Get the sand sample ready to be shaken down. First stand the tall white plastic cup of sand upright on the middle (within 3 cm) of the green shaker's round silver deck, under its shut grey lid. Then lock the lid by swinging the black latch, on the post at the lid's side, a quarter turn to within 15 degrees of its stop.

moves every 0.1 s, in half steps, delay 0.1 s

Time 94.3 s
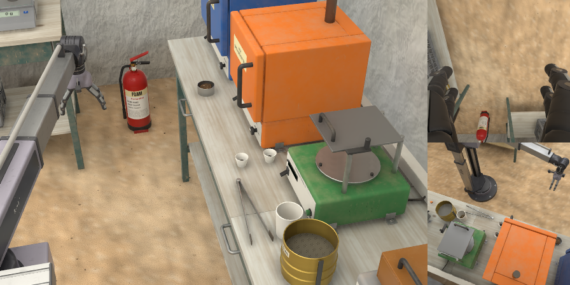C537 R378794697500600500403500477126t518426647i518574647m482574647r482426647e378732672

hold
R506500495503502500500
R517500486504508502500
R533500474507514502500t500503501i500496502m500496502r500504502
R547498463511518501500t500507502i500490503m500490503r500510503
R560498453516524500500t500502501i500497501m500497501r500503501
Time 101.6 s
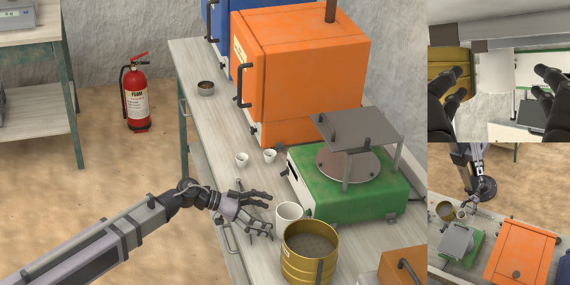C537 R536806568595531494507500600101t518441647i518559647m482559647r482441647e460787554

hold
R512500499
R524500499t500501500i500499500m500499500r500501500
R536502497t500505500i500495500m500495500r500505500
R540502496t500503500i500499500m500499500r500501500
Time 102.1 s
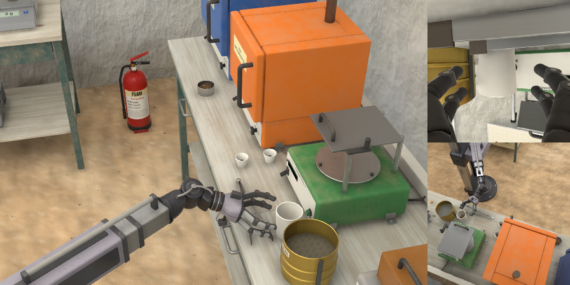C537 R541806568595531494507500600098t518443647i518557647m482557647r482443647e464787554

R542502495t500501500i500499500m500499500r500501500
R540502496500500500500t500504501i500493501m500493501r500507501
R532502498t500503500i500496500m500496500r500504500
R524502499t500501500i500501500m500501500r500499500
R513500497500500500500t500503500i500496500m500496500r500504500
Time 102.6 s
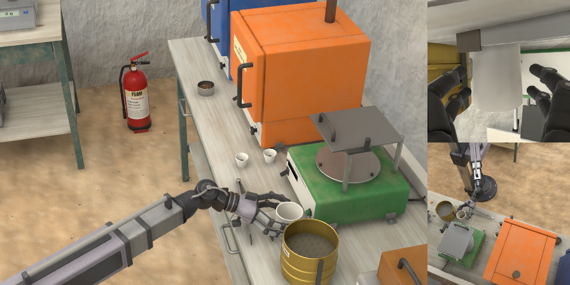C537 R551806567595532494507500600090t518447647i518553647m482553647r482447647e473787554

Rt500499499i500500499m500500499r500500499
R500500500t500501500i500498500m500498500r500502500
Rt500507500i500491500m500491500r500509500
Rt500505500i500496500m500496500r500504500
Rt500508500i500492500m500492500r500508500
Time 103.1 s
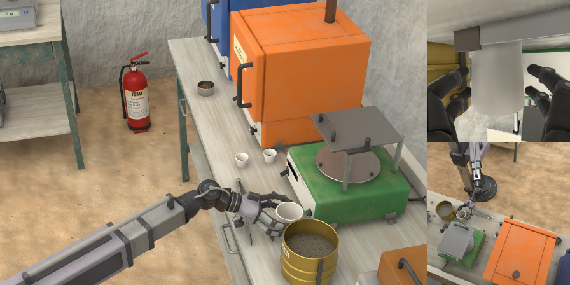C537 R551806566595532494507500600077t518453647i518546647m482546647r482454647e474787554

Rt500508500i500490500m500490500r500510500
Rt500508500r500505500
Rt500494500i500500499m500501500r500498500
Rt500499500i500495499m500494499r500507499
Rt500506499i500489498m500487498r500515498
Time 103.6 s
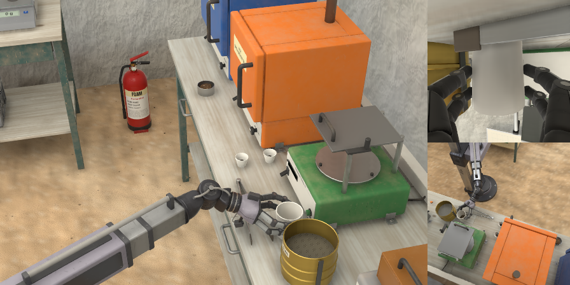C537 R551807567595532494507500600070t518454647i518540647m482544647r482455647e474787554

Rt500511499i500483498m500481498r500520498
Rm500482498r500519498
Ri500484498r500519498
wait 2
R500496500
R500486500e500486500
R500472500e500472500
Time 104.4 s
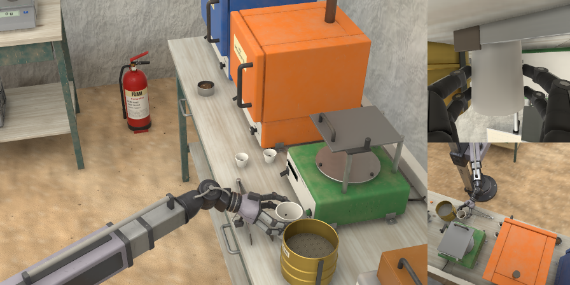C537 R551806566595532494507500600066t518456647i518538646m482542647r482456647e474786554

R500460500e500462500
R500448500e498458501
R500442500e498456501
R500446500e498458501
R500452500e500458500
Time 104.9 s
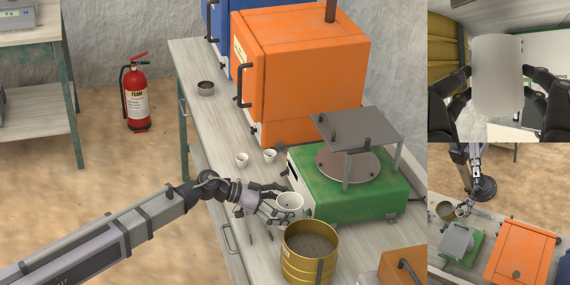C537 R551794567595530494507500600066t518456647i518538646m482542647r482456647e474774554

R500454500e500458500
R500450500e500456500
R500450500e500456500
R500452500e500456500
R500456500e500458500
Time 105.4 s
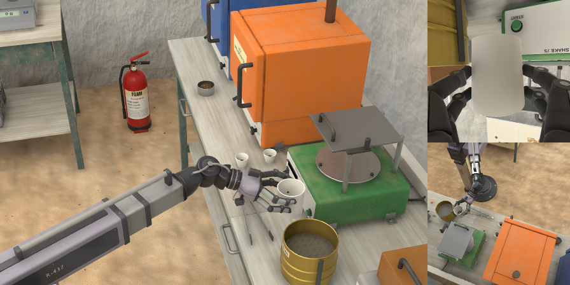C537 R551781567595530494507500600066t518456647i518538646m482542647r482456647e474761554

R500462500e503456500
R500476500e503472500
R500492500
hold
hold
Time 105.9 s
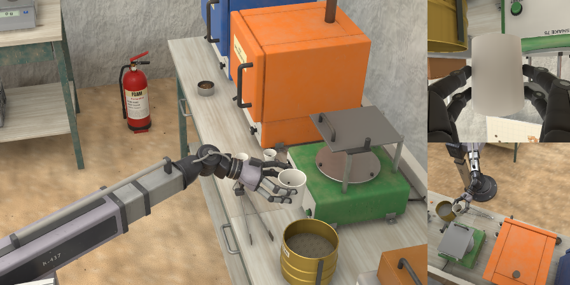C537 R551775567595532494507500600066t518456647i518538646m482542647r482456647e474755554

hold
R507496512
R515494526500498497500
R523490543501496494500
R529488553501494492500
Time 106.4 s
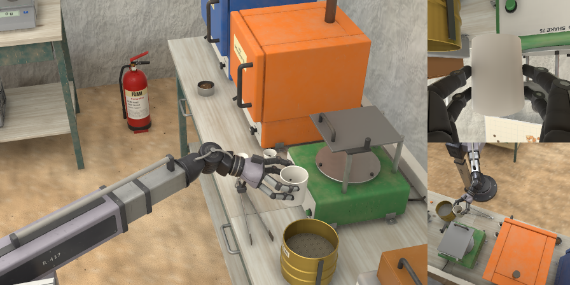C537 R554773572595530495505500600066t518456647i518538646m482542647r482456647e477755558

R535484561500494490500
R536484566498494491500
R536482566498492491500
R538484564501492492500
R543486555501492494500
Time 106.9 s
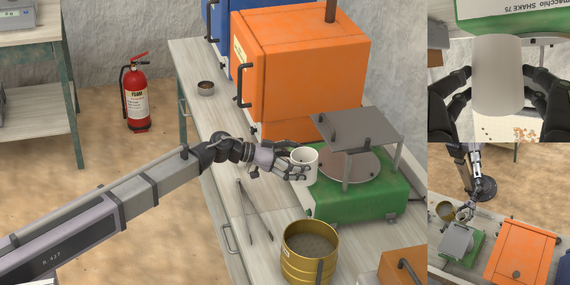C537 R564769589597522501499500600066t518456647i518538646m482542647r482456647e486755572

R548490549499492496500
R554494536500492497500
R558498531502492499500
R557500527500492500500
R555500525500492500500
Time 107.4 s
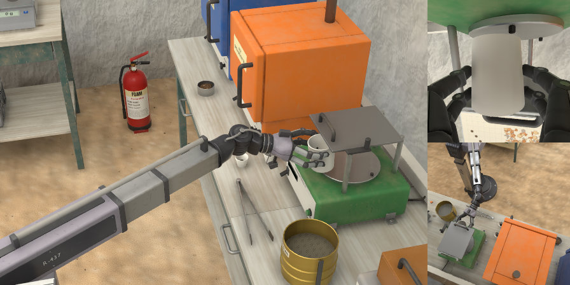C537 R579768600598520508492500600066t518456647i518538646m482542647r482456647e500755579

R554502524500494503500
R544506521500496503500
R536510520500498503500
R530512515499498506500
R528512513499500506500
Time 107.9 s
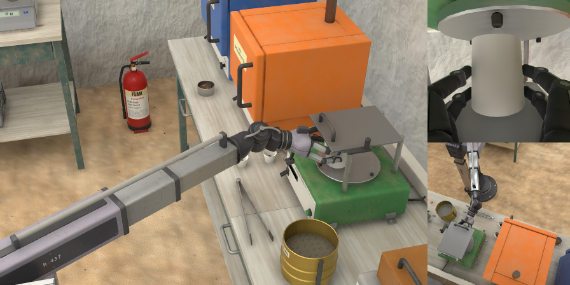C537 R591770606596524512488500599066t518456647i518538646m482542647r482456647e512755583

R526512513499500506500
R520512510499500506500
R512510503499500506500t500507500i500489499m500487499r500515499
R506506501t500502500i500496500m500496500r500505500
Rt500499500i500501500m500501500r500499500
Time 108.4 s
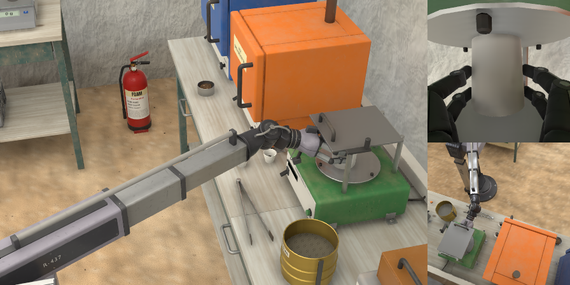C537 R596773608595528512488500599067t518456647i518539647m482543647r482456647e518755585

R500500500t500499500i500501500m500501500r500499500
Rt500498500i500501500m500501500r500499500
Rt500498500i500502500m500502500r500498500
Rt500494500i500507500m500506500r500495500
Rt500491500i500514500m500510500r500490500
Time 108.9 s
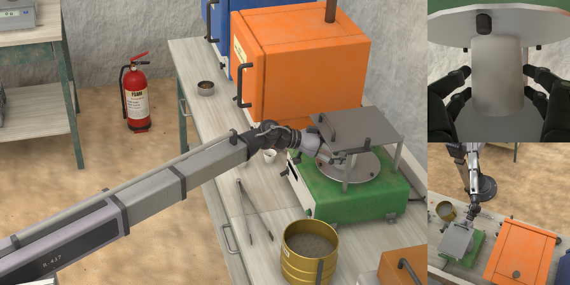C537 R596773608595528512488500599074t518452647i518542647m482546647r482452647e518755585

Rt500493500r500493500
Rt500497500r500497500
hold
hold
hold
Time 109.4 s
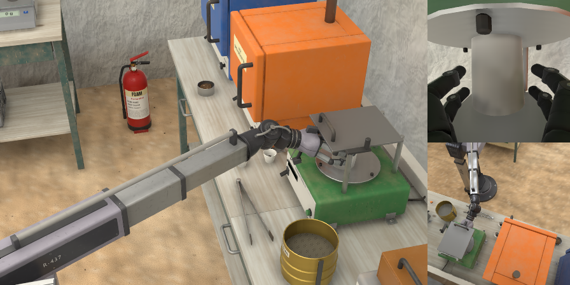C537 R596773608595528512488500599093t518446647i518554647m482554647r482445647e517755585

hold
R486500498
R468500498
R449498494
R440500491t500504500i500498500m500498500r500502500
R430500492t500506500i500492500m500492500r500507500
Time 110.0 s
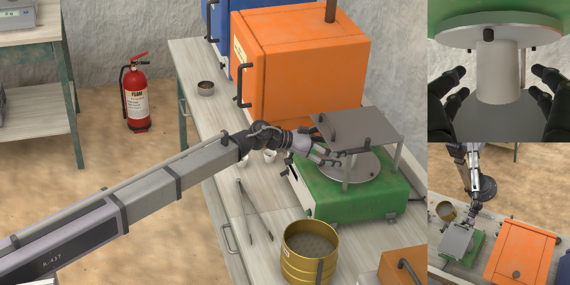C537 R586773607595528512488500599091t518447647i518554647m482554647r482446647e508755583

R425500492t500508500i500488500m500489500r500511500
R430500492t500509500i500488500m500489500r500511500
R435500492t500507500i500488500m500489500r500511500
R452500494t500505500i500488500m500488500r500512500
R468500495t500505500i500488500m500488500r500512500
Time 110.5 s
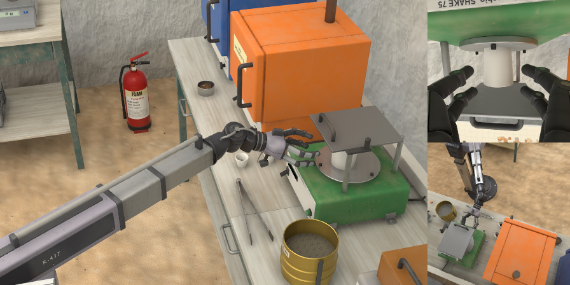C537 R568773604595528512488500599062t518458647i518537647m482538647r482462647e491755580

R484500500t500508500i500489500m500488500r500512500
Rt500512500i500495500m500494500r500506500
Rt500512500i500496500m500495500r500505500
Rt500503499i500493498m500493498r500507498
Rt500502500i500499500m500498500r500502500
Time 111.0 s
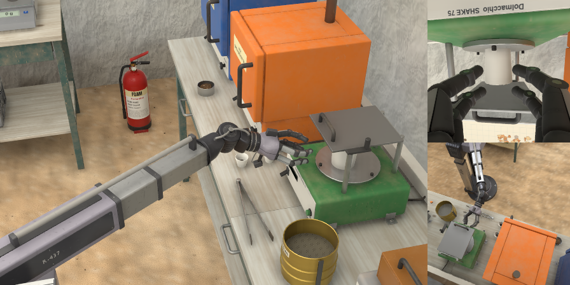C537 R566773604595528512488500599037t518472647i518525646m482525647r482474647e489755580

R500492500t500502500e500492500
R500480500e500480500
R500466500i500501500m500501500r500499500e500466500
R500456500e500460500
R500444500e499456498
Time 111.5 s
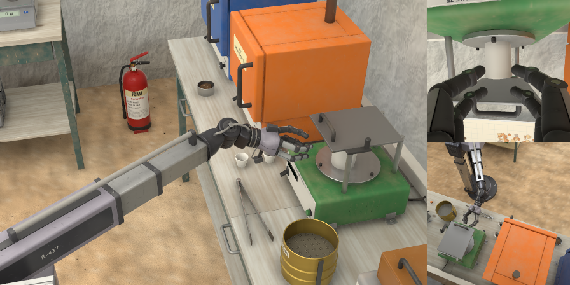C537 R566766604595528512488500599036t518474647i518526647m482526647r482474647e489749580

R500442500e497456500
R500446500e499456498
R500452500e500456500
R500454500e500458500
R500450500e500456500
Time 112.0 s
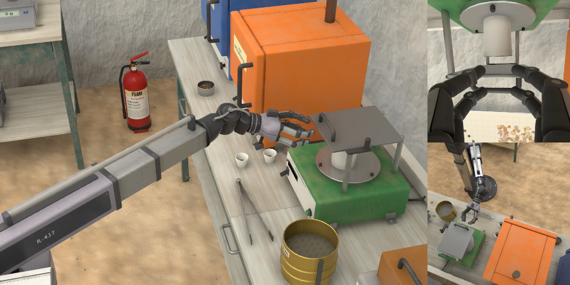C537 R566753604596527512488500599036t518474647i518526646m482526647r482474647e489736580

R500452500e500456500
R500450500e500458500
R500452500e500458500
R500456500e500456500
R500466500e503458500
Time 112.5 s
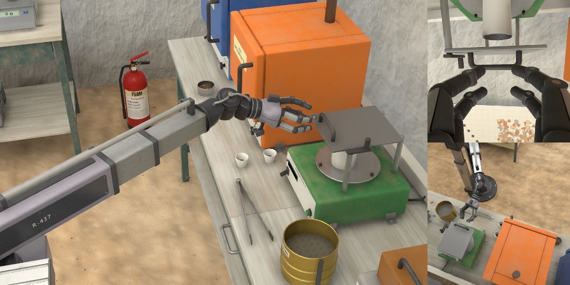C537 R566740604596527512488500599036t518474647i518526646m482526647r482474647e489724580

R500480500e502474499
hold
hold
R513498490504500499500
R527496479512500499500
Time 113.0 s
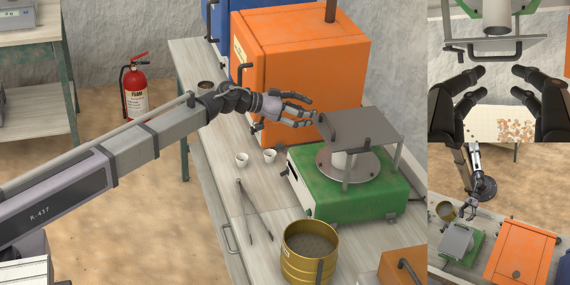C537 R567738604595528512488499599036t518474647i518526646m482526647r482474647e490721579

R542496469518500501500
R553494461523500500500
R559492456526500500500
R566492451528500501500
R566492451530500502500
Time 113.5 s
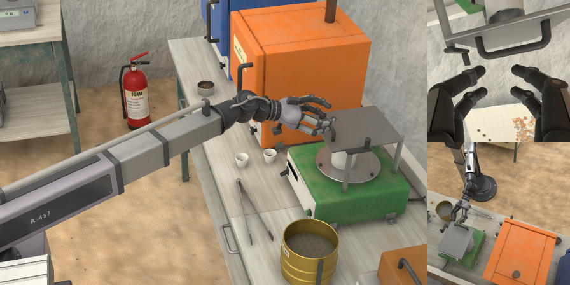C537 R581736593595525518488477597036t518474647i518526646m482526647r482474647e503721567

R564492452528498503500
R564492452528498503500
R566492451528500503500
R563498461524500504500
R563506471519498508500
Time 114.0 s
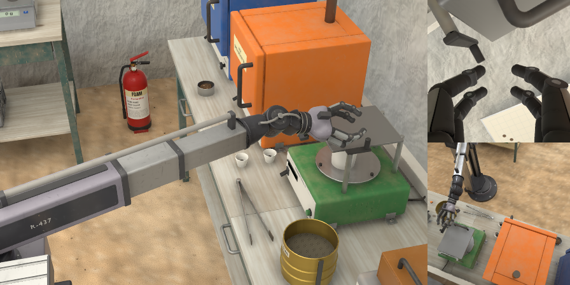C537 R599734580594523525488452587036t518474647i518526646m482526647r482474647e520721553

R557516488510498513500
R544524504501500514500
R533526512498502514500
R525524516497500512500
R511516517496498508500
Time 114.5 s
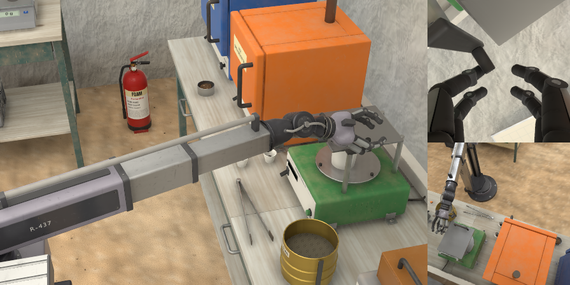C537 R611740581591532526494448585036t518474647i518526646m482526647r482474647e533721553

R496506518497494502500
R488500520500490500500
R490500520501486502500
R487500523501482502500
R484500525500482500500t501505499
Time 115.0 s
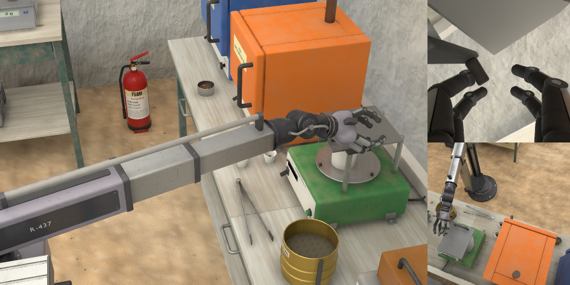C537 R609741586587534535485449585040t518470647i518526646m482526647r482474647e533720552

R483500524501484502500t501506499
R480500520501486502500t501507498
R479500519501486502500t501508498
R478500517501484502500t501508498
R474500515501484502500t501508498
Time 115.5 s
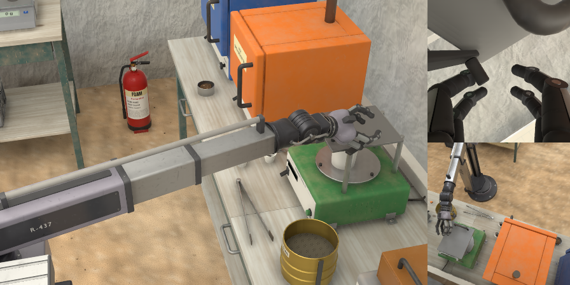C537 R606741591581533548472450582039t518471647i518526646m482526647r482474647e534721550

R471500512501484502500t501508498
R470500511501484502500t501508498
R469502509500482503500t501508498
R468502508500482503500t500508498
R468500505501482502500
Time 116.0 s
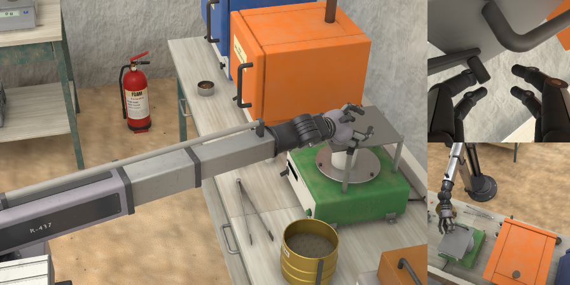C537 R600741594572533561459450576036t519474647i518526646m482526647r482474647e533721545

R467500503501482502500t500507498
R467502500500482503500
R473500498500484503500
R478500497500488503500
hold
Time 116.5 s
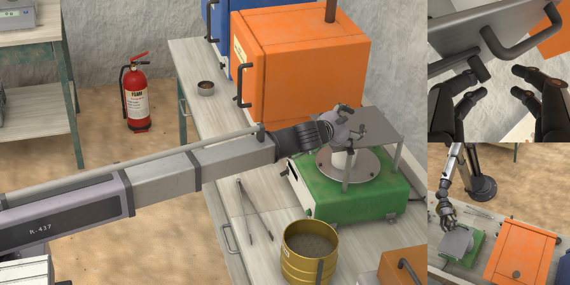C537 R595741594562533571448449569035t519475647i518526646m482526647r482474647e534721540

R488500497
hold
Rt500505498
R492500499t500504498i500501500m500502500r500499500
R500496497501502502500t500503498
R508490494505504496500t500502498i500502500m500502500r500498500
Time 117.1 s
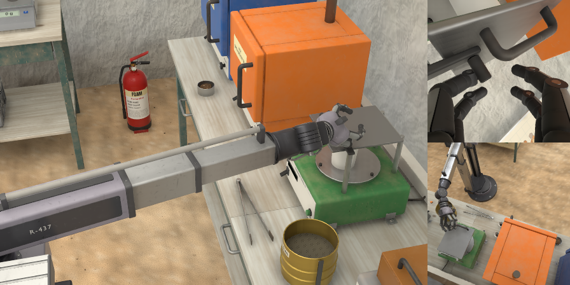C537 R595740594561533572448449568036t518475646i518526646m482527647r482473647e534720540

R508478491509504493500t500497499i500505500m500505500r500495500
R501466489513504487500t500495501i500503500m500502500r500497500
R483466478508512484500t500490502i500507500m500507500r500493500
R461474470499520483500t500494502i500502500m500502500r500498500
R446484466492522483500t500491501i500507500m500507500r500493500
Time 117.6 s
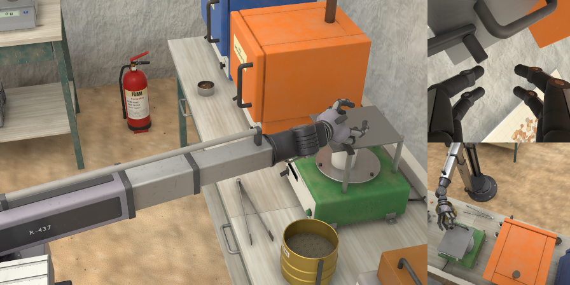C537 R593733590570521569447450569047t518469646i518532647m482532647r482468647e525721537

R443492463488524484500t500497500i500502500m500502500r500498500
R450494466489522489500t500493500i500507500m500507500r500493500
R456494473490518490500t500498500i500503500m500503500r500498500
R466496479492516493500t500494500i500507500m500507500r500493500
R470496481493512495500t500498500i500503500m500503500r500497500
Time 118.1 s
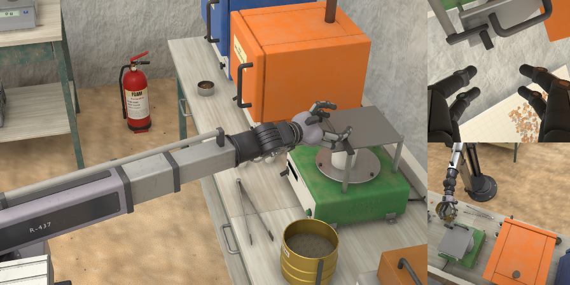C537 R580731581584517552456463582061t518461647i518538647m482538647r482462647e505721537

R474496483493510495500t500493500i500507500m500507500r500492500
R475498481495510497500t500498500i500503500m500503500r500497500
R474498483495512497500t500494500i500506500m500506500r500494500
R474498483493512495500t500497500i500503500m500503500r500497500
R474498483492510496500t500495500i500505500m500505500r500495500
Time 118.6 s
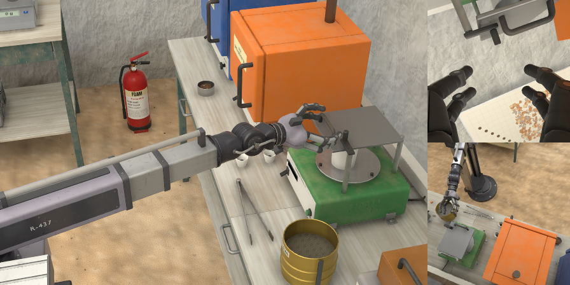C537 R573730576589516543464469588076t518454647i518546647m482546647r482454647e495721537

R476498483495510497500t500498500i500503500m500503500r500497500
R482498486496508498500t500497500i500503500m500503500r500497500
R484498490496506498500i500502500
hold
hold
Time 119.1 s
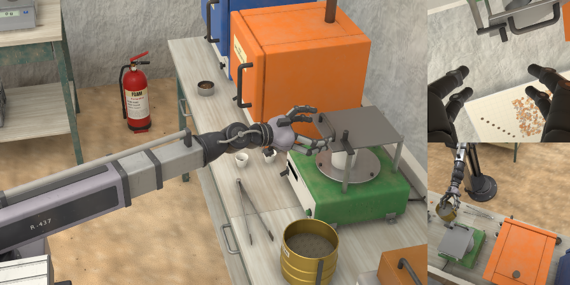C537 R567730572592515535469475592084t518450647i518550647m482550647r482450647e489721537

hold
hold
hold
hold
hold
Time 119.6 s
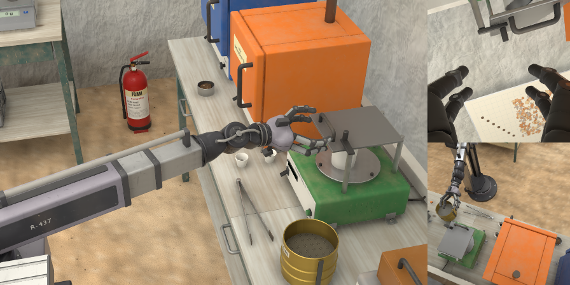C537 R567730572592515535469475592085t518450647i518550647m482550647r482450647e489721537

hold
hold
hold
hold
hold
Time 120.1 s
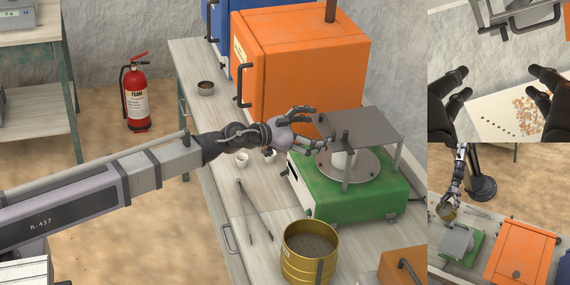C537 R567730572592515535469475592085t518450647i518550647m482550647r482450647e489721537

done
